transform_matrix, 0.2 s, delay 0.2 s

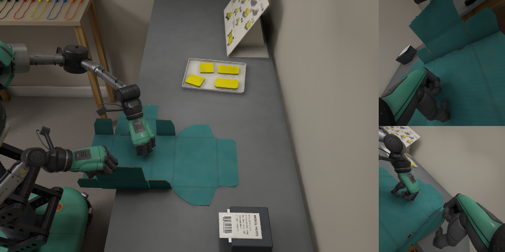R 525 -140 139, 32 13 -94, 87 34 35, 9, tips 16 15 107, 20 35 72, 6 44 74, -10 40 66, -21 39 59. L 580 25 0, 3 -4 -100, -41 91 -5, 8, tips 15 -16 107, 20 -35 72, 6 -44 74, -10 -40 66, -22 -39 60. Base. Camera 786 -731 973, -3 68 -73, 100 3 -1
right matrix: -0.361 0.875 0.324 0.525 0.933 0.337 0.129 -0.140 0.004 0.349 -0.937 0.139; gripper: 0.009; thumb: 0.016 0.015 0.107; index: 0.020 0.035 0.072; middle: 0.006 0.044 0.074; ring: -0.010 0.040 0.066; little: -0.021 0.039 0.059
left matrix: -0.909 -0.415 0.028 0.580 -0.416 0.909 -0.041 0.025 -0.008 -0.049 -0.999 0.000; gripper: 0.008; thumb: 0.015 -0.016 0.107; index: 0.020 -0.035 0.072; middle: 0.006 -0.044 0.074; ring: -0.010 -0.040 0.066; little: -0.022 -0.039 0.060
base: 0.000 0.000 0.000

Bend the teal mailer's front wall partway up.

right matrix: -0.608 0.776 0.168 0.476 0.794 0.591 0.144 -0.193 0.013 0.221 -0.975 0.123; ring: -0.010 0.040 0.067; little: -0.021 0.039 0.060
left matrix: -0.910 -0.413 0.023 0.580 -0.414 0.909 -0.048 0.024 -0.001 -0.054 -0.999 -0.009; gripper: 0.009; thumb: 0.016 -0.015 0.108; index: 0.020 -0.035 0.073; middle: 0.007 -0.044 0.075; ring: -0.011 -0.040 0.066; little: -0.021 -0.039 0.060
